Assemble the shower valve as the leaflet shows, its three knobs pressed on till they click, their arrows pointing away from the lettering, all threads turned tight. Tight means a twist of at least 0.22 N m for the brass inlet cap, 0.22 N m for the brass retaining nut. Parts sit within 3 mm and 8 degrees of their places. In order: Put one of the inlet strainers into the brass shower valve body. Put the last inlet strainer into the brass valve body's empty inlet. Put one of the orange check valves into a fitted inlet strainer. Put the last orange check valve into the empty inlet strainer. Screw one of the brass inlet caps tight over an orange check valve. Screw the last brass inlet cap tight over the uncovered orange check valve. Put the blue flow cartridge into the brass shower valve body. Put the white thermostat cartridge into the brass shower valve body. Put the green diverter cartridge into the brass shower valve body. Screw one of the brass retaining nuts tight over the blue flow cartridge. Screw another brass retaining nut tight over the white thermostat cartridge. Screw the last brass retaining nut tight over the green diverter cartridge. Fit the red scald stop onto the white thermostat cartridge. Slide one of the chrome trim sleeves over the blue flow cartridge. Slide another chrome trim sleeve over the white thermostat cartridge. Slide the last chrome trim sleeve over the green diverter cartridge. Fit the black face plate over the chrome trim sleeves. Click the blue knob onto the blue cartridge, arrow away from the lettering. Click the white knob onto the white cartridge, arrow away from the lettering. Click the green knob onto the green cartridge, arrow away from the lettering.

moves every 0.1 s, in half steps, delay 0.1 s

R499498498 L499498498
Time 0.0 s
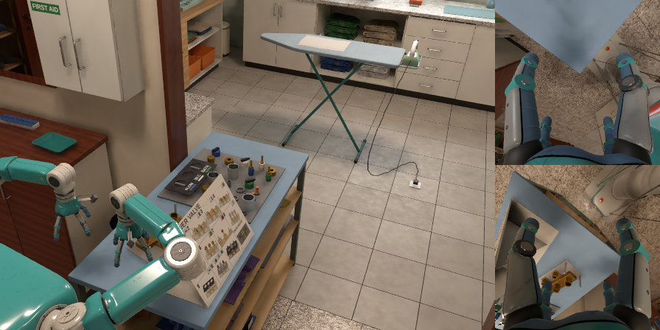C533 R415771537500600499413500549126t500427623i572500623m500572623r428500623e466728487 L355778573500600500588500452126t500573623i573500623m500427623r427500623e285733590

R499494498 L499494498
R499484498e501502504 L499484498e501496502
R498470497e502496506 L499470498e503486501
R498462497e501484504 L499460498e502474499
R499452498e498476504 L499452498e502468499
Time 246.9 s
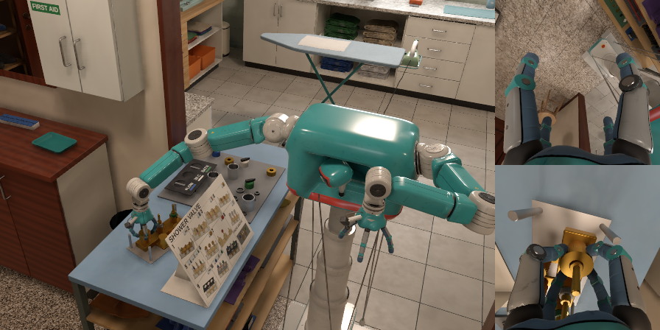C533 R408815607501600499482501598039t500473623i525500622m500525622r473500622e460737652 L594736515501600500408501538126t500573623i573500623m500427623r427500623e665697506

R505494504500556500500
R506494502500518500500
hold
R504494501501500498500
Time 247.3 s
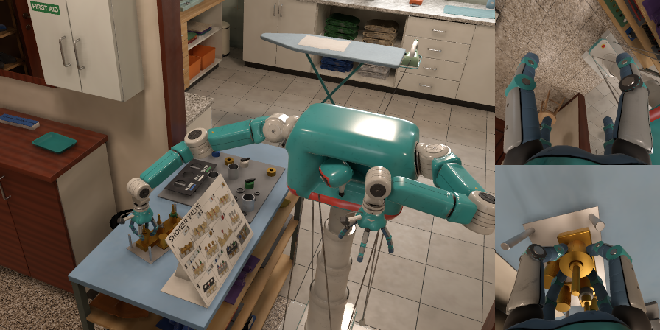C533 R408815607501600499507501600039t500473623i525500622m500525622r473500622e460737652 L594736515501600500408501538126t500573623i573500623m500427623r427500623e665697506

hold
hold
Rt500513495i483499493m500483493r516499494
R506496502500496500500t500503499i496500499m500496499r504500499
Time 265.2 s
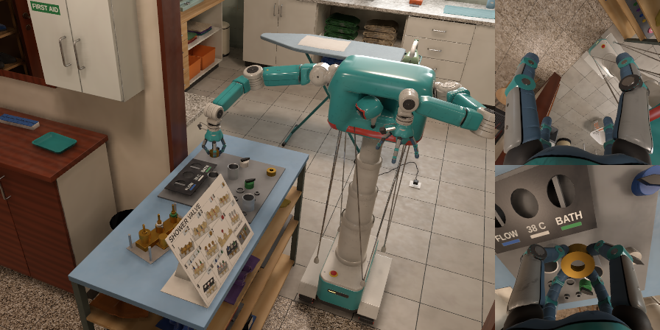C533 R466797731500600500596500527038t500475622i526500622m500527622r474500622e511726784 L649736643501600500408501538126t500573623i573500623m500427623r427500623e718697635

R491490487499478502500
hold
hold
R501496502
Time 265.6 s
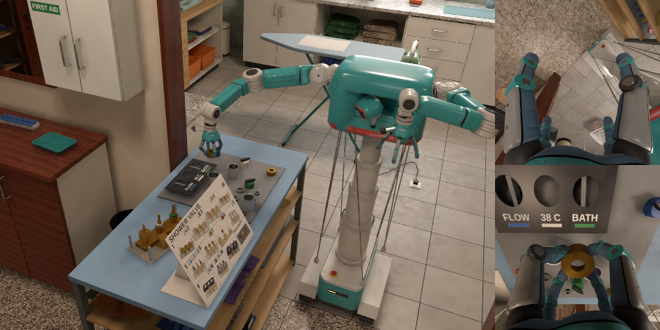C533 R464796729500600500592500540038t500475622i526500622m500527622r474500622e511727782 L649736643501600500408501538126t500573623i573500623m500427623r427500623e718697635

hold
B504500500
B512500500
B521500500
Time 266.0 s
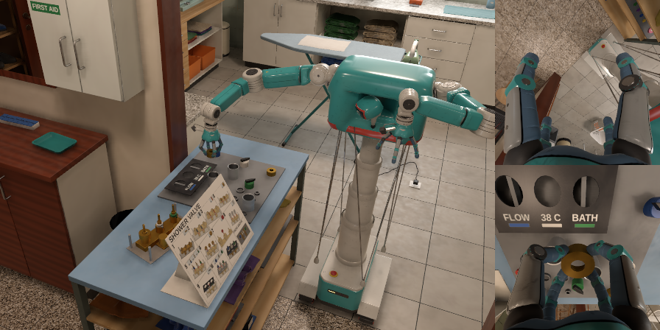C533 R464796728499600500592501540038t500475622i526500622m500527622r474500622e510727780 L648736643500600500408501538126t500573623i573500623m500427623r427500623e718697632

R499500496501500498500 B529500500
R499498498 B538500500
B546500499
B552500499
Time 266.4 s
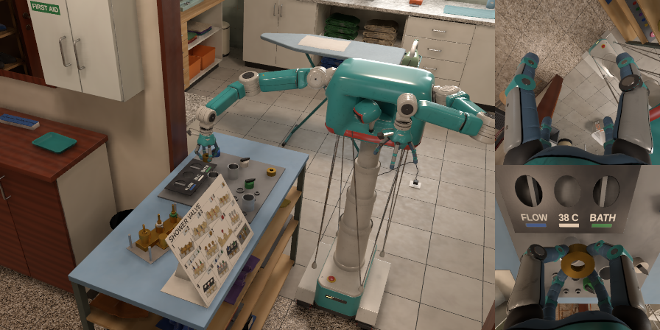C533 R460796717500600500592500540038t500475622i526500622m500527622r474500622e506727770 L644736631500600500408501538126t500573623i573500623m500427623r427500623e713697622

B558500499
B562500499
B566500499
B569500499
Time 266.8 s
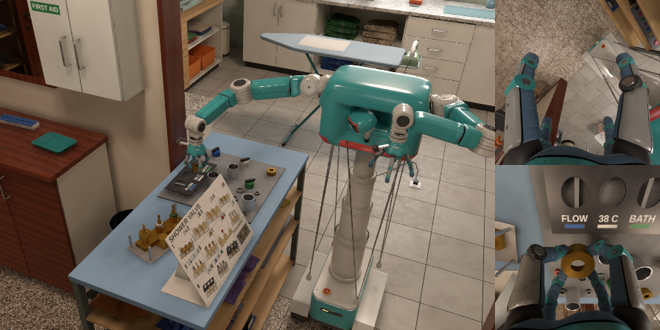C533 R448796691500600500592500540038t500475622i526500622m500527622r474500622e494727741 L633736605501600500408501538126t500573623i573500623m500427623r427500623e701697593

B570500499
B570500498
B569500498
B567499498
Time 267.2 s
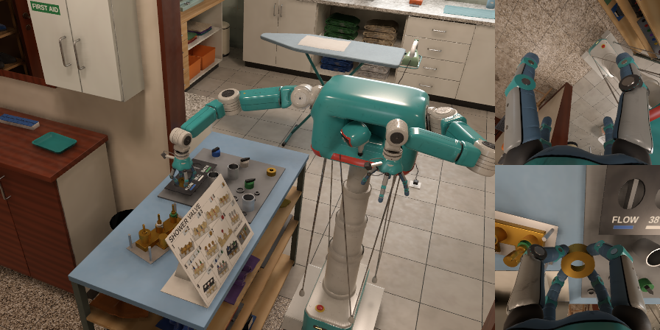C533 R437796663500600500592500540038t500475622i526500622m500527622r474500622e482727713 L621736577501600500408501538126t500573623i573500623m500427623r427500623e689697565

Ri470501484r530501484 B563499499
Ri470501484r530501484 B559499501
Ri470501484r530501484 B553499502
Ri470501484r530501484 B546499502
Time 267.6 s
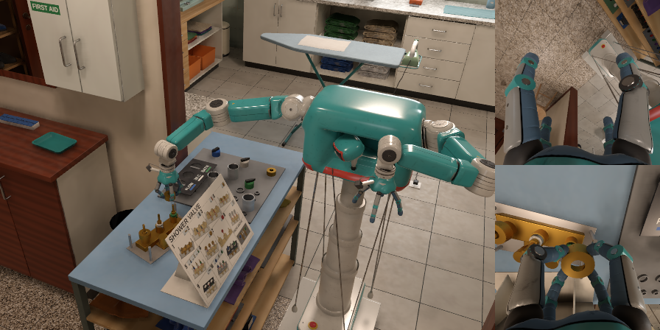C533 R426796640500600500592500539038t500475622i526500622m500527622r474500622e472727691 L610736553501600500408501539126t500573623i573500623m500427623r427500623e678697541

Ri470501484r530501484 B538500502
Ri470501483r530501484 B530500503
Ri470501483r530501484 B522500503
Ri470501483r530501484 B512500502
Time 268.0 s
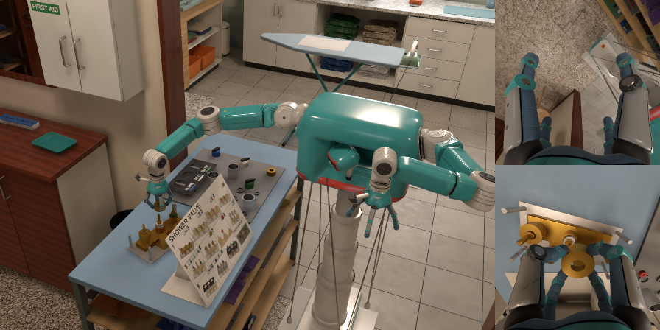C533 R420796627500600500592500539038t500475622i526500622m500527622r474500622e468727680 L604736540501600500408501539126t500573623i573500623m500427623r427500623e674697531

Ri470501484r530501484
Ri470501484r530501484
Ri470501484r530501484
Ri470501484r530501484
